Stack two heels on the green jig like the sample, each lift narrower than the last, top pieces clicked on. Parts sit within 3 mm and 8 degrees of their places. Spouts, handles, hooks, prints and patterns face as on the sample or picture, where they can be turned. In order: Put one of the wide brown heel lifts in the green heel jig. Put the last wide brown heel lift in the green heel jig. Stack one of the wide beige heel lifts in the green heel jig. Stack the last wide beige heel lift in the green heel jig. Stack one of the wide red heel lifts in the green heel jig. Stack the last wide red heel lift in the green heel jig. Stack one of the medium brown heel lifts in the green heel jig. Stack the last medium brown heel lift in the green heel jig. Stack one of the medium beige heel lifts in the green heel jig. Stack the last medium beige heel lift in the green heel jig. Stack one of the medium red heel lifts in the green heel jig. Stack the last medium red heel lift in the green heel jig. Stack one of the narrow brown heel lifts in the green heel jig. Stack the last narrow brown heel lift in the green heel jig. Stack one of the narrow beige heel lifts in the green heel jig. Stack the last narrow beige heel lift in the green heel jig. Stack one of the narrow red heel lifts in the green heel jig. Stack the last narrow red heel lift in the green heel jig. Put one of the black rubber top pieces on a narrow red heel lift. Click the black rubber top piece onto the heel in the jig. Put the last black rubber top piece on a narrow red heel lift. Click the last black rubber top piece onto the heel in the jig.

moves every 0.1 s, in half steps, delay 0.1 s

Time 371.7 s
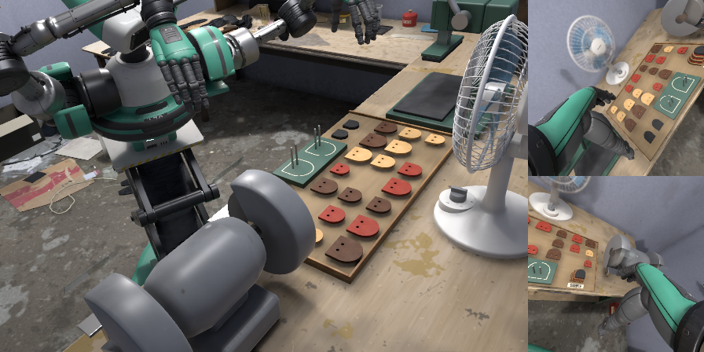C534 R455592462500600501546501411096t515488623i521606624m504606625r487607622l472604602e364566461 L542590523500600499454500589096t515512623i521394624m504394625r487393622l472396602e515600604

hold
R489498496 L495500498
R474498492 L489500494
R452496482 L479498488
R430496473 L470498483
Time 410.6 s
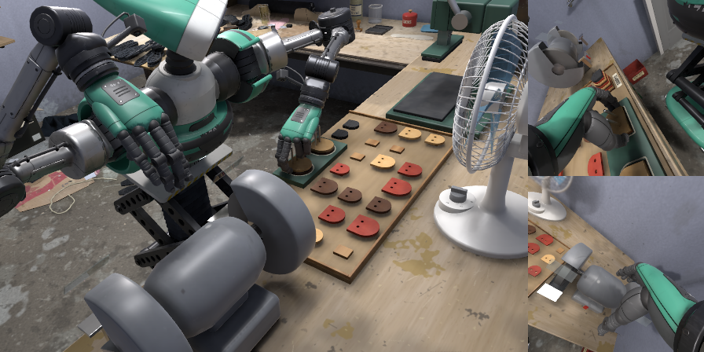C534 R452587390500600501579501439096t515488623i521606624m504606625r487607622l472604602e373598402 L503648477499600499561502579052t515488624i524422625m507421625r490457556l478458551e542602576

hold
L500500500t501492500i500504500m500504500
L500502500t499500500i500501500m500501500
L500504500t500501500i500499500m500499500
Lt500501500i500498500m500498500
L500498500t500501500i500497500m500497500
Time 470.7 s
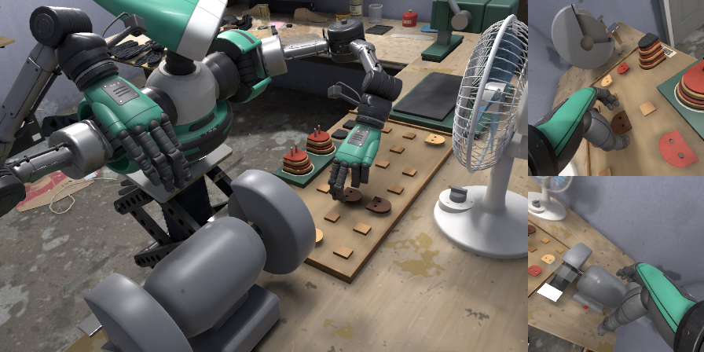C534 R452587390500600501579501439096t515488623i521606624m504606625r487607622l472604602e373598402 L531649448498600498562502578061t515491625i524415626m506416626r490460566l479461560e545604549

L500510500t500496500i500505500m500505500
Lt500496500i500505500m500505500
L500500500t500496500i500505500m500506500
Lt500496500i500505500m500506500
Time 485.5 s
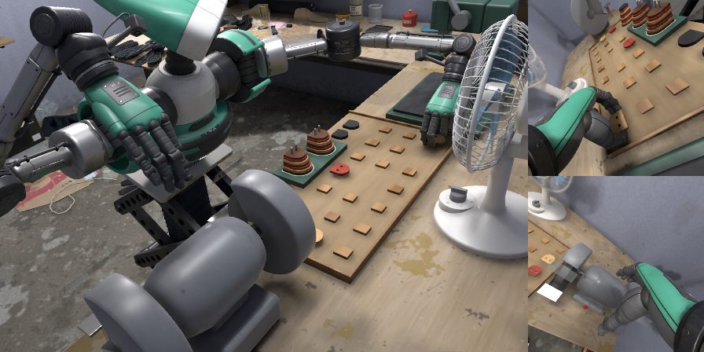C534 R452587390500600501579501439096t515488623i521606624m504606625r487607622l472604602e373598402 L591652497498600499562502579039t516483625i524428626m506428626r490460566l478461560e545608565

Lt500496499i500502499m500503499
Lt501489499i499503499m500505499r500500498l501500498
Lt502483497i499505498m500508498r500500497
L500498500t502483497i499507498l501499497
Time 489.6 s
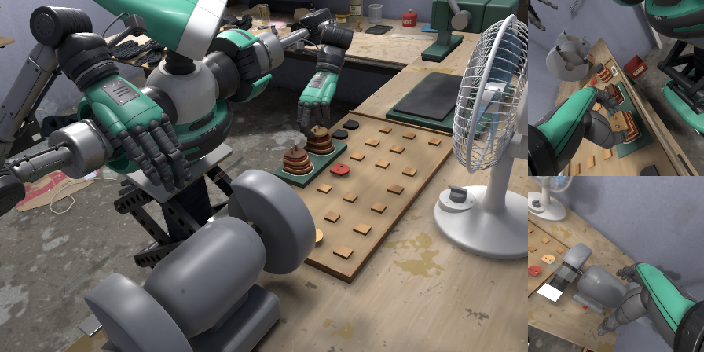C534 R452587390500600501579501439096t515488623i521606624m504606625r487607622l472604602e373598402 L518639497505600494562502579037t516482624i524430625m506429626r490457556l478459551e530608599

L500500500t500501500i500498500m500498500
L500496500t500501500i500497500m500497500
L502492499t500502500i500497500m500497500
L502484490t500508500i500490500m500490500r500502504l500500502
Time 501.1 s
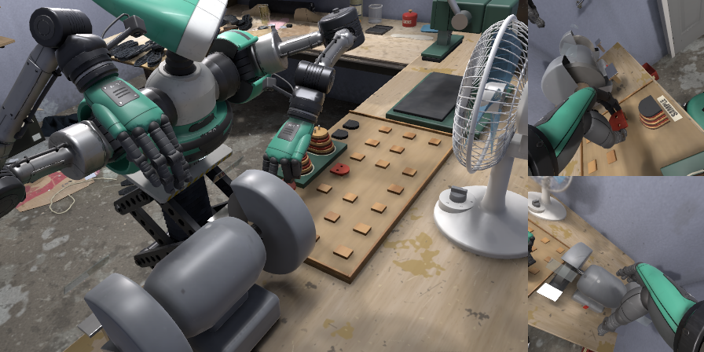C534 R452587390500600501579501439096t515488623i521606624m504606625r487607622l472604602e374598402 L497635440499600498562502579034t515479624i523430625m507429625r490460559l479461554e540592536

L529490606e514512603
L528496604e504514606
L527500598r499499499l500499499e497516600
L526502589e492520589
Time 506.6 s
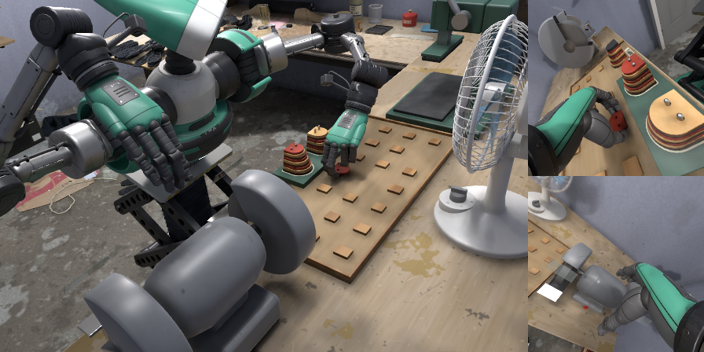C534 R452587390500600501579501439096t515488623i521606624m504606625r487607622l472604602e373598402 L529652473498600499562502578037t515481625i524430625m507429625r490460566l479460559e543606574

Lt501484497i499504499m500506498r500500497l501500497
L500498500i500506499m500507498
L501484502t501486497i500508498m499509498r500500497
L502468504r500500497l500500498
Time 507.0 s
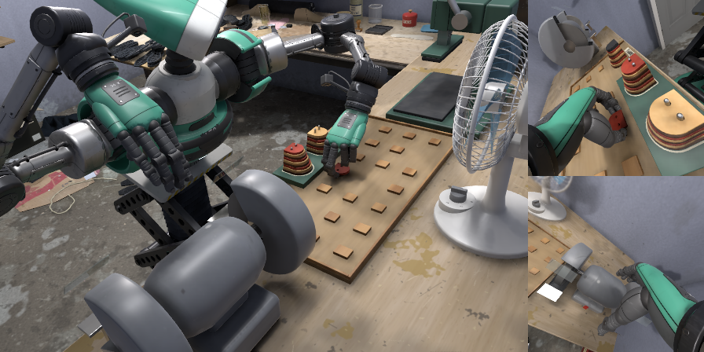C534 R452587390500600501579501439096t515488623i521606624m504606625r487607622l472604602e373598402 L529652473498600499562502578035t515478624i523429625m507428625r490460563l479460557e543606574

L501448511l500500498
L499434522500498500500r500500497l500500498
L494436545i499507499r500500497l500499498
L488448565
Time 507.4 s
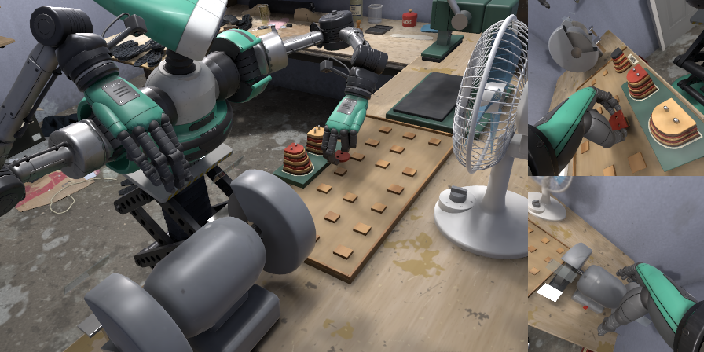C534 R452587390500600501579501439096t515488623i521606624m504606625r487607622l472604602e373598402 L529642476498600499562502578034t515479624i524430625m506429625r490460560l479460555e542604576

L477464574r500499498l500499498
L471476571
L473488556
L481494535r499499499l500499498
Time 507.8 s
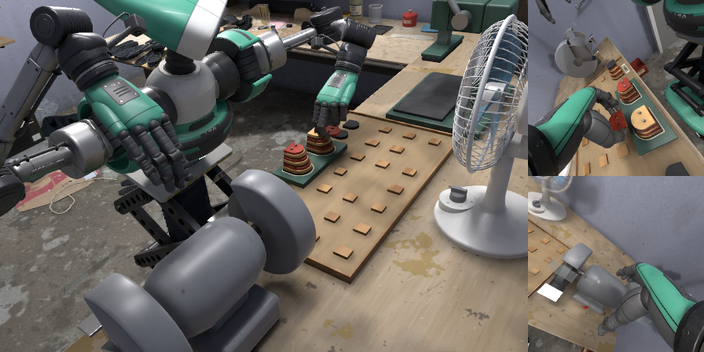C534 R452587390500600501579501439096t515488623i521606624m504606625r487607622l472604602e373598402 L525634490499600498562502579034t515479624i524430625m506429625r490459558l478459552e537604589

L490498518
hold
Lt500485497r500499499
hold
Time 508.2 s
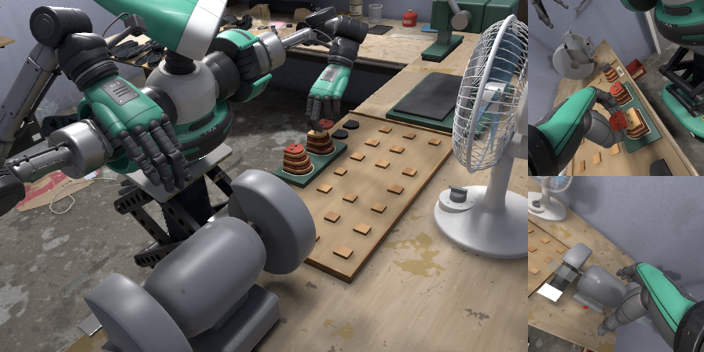C534 R452587390500600501579501439096t515488623i521606624m504606625r487607622l472604602e373598402 L522633495498600498562502579034t515479624i524430625m506429625r490459557l478458551e534606593

L496500502
L483500510
L472500520500502500500
L477502517
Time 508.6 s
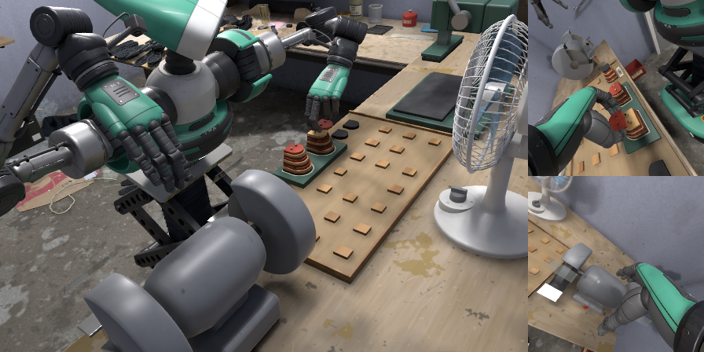C534 R452587390500600501579501439096t515488623i521606624m504606625r487607622l472604602e373598402 L520633496498600499562502579034t515479624i524430625m506429625r490458556l478458551e533606595

L490506507
L500508500
L502512499
L500514500
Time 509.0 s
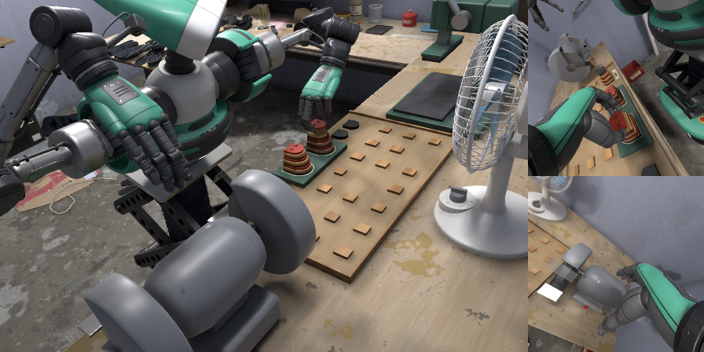C534 R452587390500600501579501439096t515488623i521606624m504606625r487607622l472604602e373598402 L518634497498600499562502578034t515479624i524430625m506429625r490458556l478458551e532607596

L500514500
L500508500
hold
hold
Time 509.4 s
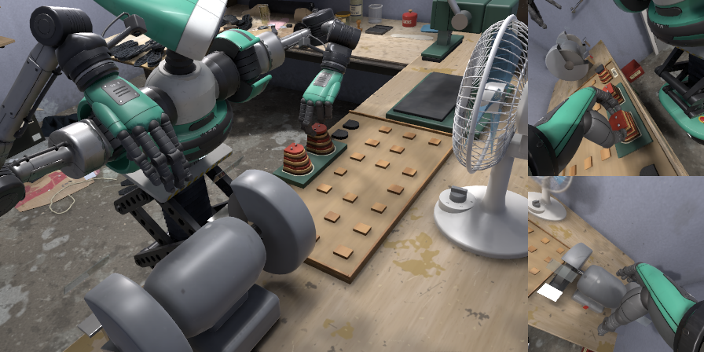C534 R452587390500600501579501439096t515488623i521606624m504606625r487607622l472604602e373598402 L518637497498600499562502578034t515479624i524430625m506429625r490458556l478458551e532607596

L500502500t501489498i499505499m500506498r500499500
Lt500496500i500502500m500502500
L500502500t500501500i500499500m500499500r500501500
Lt500501500i500499500r500501500
L498498501t500501500i500498500m500498500
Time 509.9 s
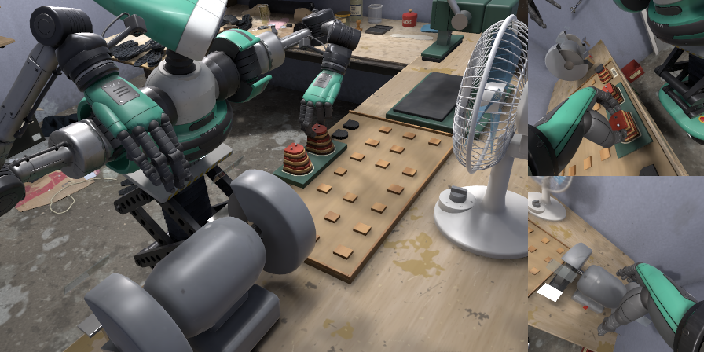C534 R452587390500600501579501439096t515488623i521606624m504606625r487607622l472604602e373598402 L518637497498600499562502578036t514480625i524429626m506429626r490457556l478458551e532607596

L501492502t500502500i500497500m500497500
L505482506t500504500i500495500m500495500r500500501l500501501
L510476513t500503500i500495500r500502503l501503503
L525484530r500501506l500501504
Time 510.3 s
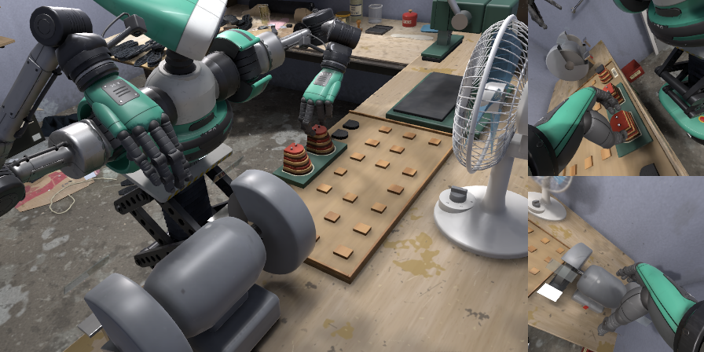C534 R452587390500600501579501439096t515488623i521606624m504606625r487607622l472604602e373598402 L519636498498600499562502578042t514482625i524426626m506425626r490458556l478458551e532607597

L542496549r500501504l500501503
L555510567r500500503l500500506
L563518575r500500502
L564524576r500500502
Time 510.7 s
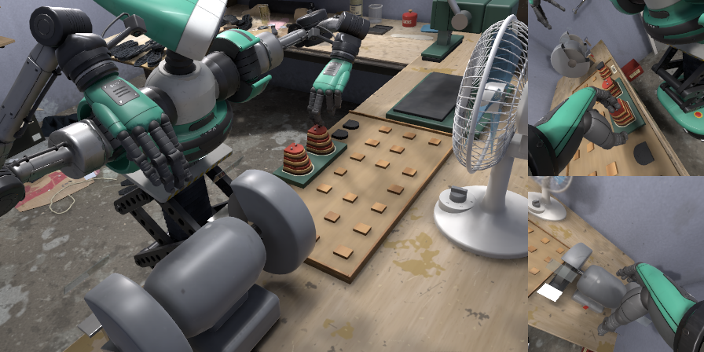C534 R452587390500600501579501439096t515488623i521606624m504606625r487607622l472604602e373598402 L527635507498600498562502578047t514484625i524423626m506423626r490460561l478460555e527609603

L562528573t501499500r500500502
L557534566r500500502e469516528
L548538557502498499500r500500502e475516522
L534534540r500500502e485512516
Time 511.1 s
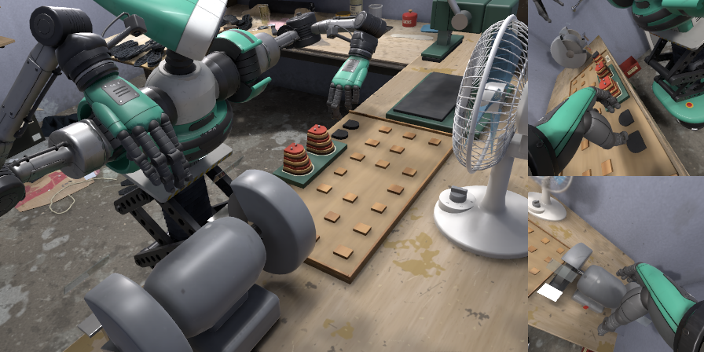C534 R452587390500600501579501439096t515488623i521606624m504606625r487607622l472604602e374599402 L541642524498600498562503578046t515484625i524423626m506423626r490460564l478461559e518614612

L518526520e491504509
L506514508e498500505
Le501500502
hold
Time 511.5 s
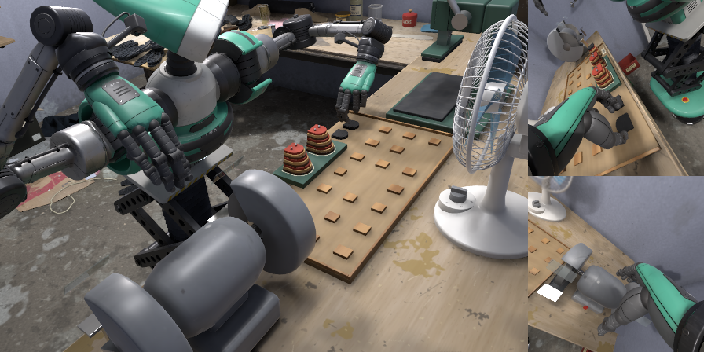C534 R452587390500600501579501439096t515488623i521606624m504606625r487607622l472604602e374598402 L544647528498600499562502579046t515484625i524423626m506423626r490460566l478461559e516614613

hold
L499512498
L499526498500502500500
L500528500
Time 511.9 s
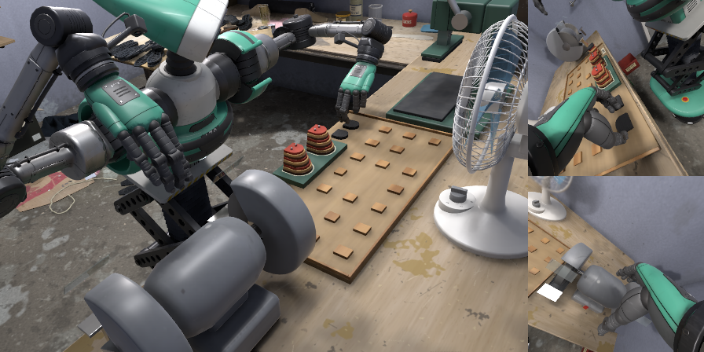C534 R452587390500600501579501439096t515488623i521606624m504606625r487607622l472604602e374598402 L544647528498600499562502579046t515484625i524423626m506423626r490460566l478461559e516614613

L500520500
L500514500
L500508500
hold
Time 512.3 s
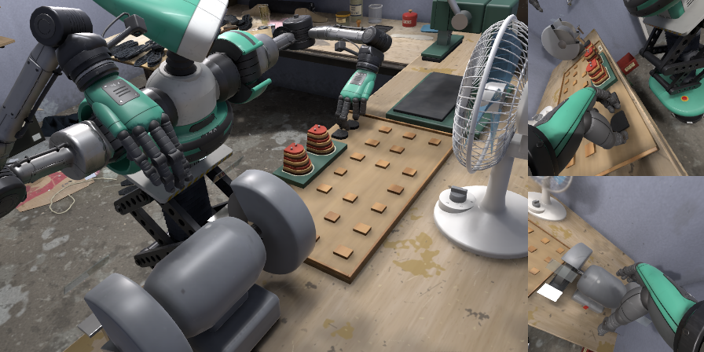C534 R452587390500600501579501439096t515488623i521606624m504606625r487607622l472604602e374598402 L544652528498600499562502578046t515484625i524423626m506423626r490460566l478461559e516614613

hold
Lt500495500i500505500m500506500
hold
Li500505500m500506500
Lt500495500i500506500m500506500
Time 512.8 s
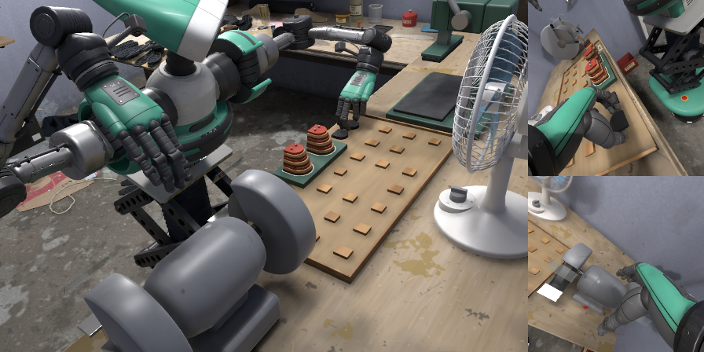C534 R452587390500600501579501439096t515488623i521606624m504606625r487607622l472604602e374598402 L544653528499600499562502578039t515481625i524427626m506428626r490460566l478461559e516614613

L500502500498500501500t500495500i500505500m500506500
Lt500498500i500506500m500501500
Lt500497499i500501500m500502499
Lt500494498i500502499m500503498r500500499l501500499
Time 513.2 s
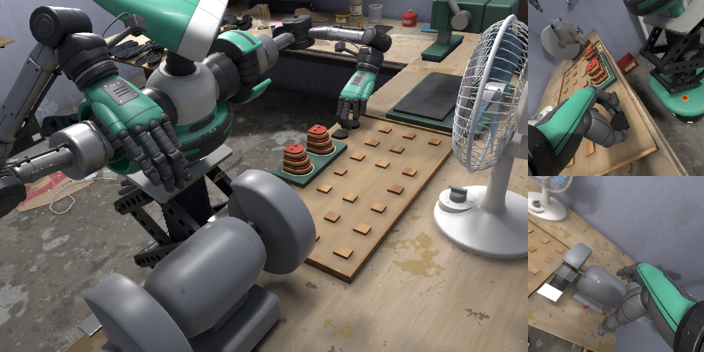C534 R452587390500600501579501439096t515488623i521606624m504606625r487607622l472604602e374598402 L544652528499600499562502578035t515481625i524431626m506430626r490460566l478461559e516615613

L500492500t500493499r500500497l501500498
L498474501
L495450494r500500497l500500498
L490428483
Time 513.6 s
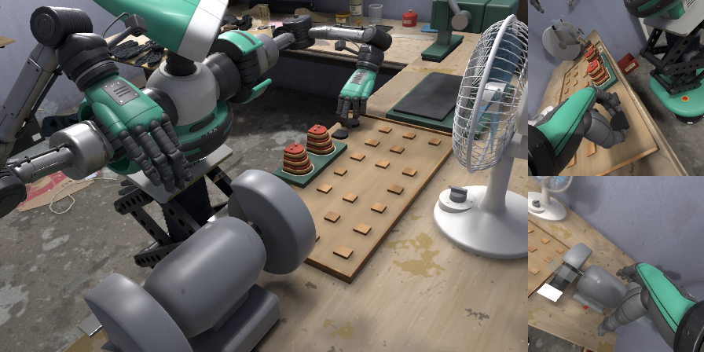C534 R452587390500600501579501439096t515488623i521606624m504606625r487607622l472604602e374598402 L544649528498600499562502578034t515480625i524431625m506431625r490460563l479460557e517614613

L477424464
L463436442i499503500r500499498l500499499
L449456422
L441472410e544476456
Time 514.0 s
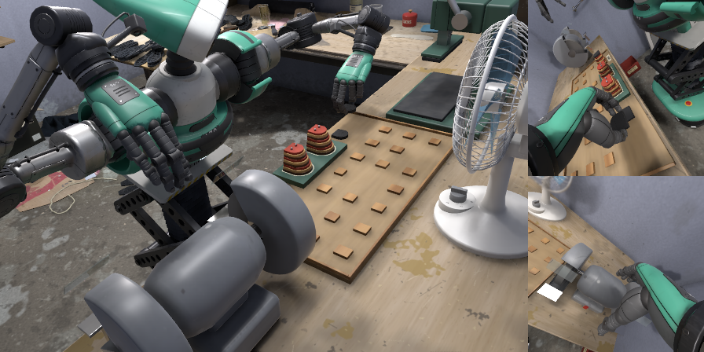C534 R452587390500600501579501439096t515488623i521606624m504606625r487607622l472604602e374598402 L540636521498600498562502578034t515480625i524431625m506431625r490460562l479460556e521612609

L439486409500498500500e542472452
Re495494504 L440492413e538470449
L451498426
L467500447
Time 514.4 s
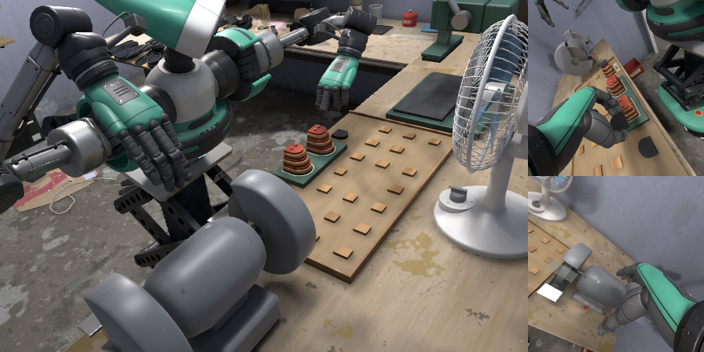C534 R452587390500600501579501439096t515488623i521606624m504606625r487607622l472604602e373597403 L527632502498600499562502579034t515480625i523431626m506431625r490459561l479459555e531607598

L481500469
hold
L497500499
hold
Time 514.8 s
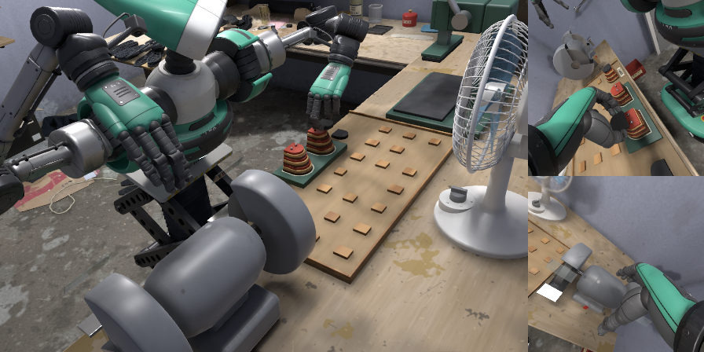C534 R452587390500600501579501439096t515488623i521606624m504606625r487607622l472604602e373598403 L522632494498600499562502579034t515480625i523431626m506431625r490459561l479459555e534605593

hold
L485498511500502500500
L470498520500504500500
L474498516
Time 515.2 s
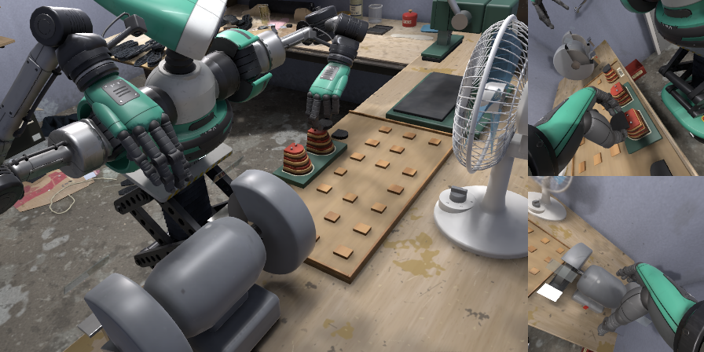C534 R452587390500600501579501439096t515488623i521606624m504606625r487607622l472604602e373598403 L521632495498600499562502578034t515480625i523431626m506431625r490459561l479459555e534605594

L490502507500502500500
L498506501
L500510500
L500508500
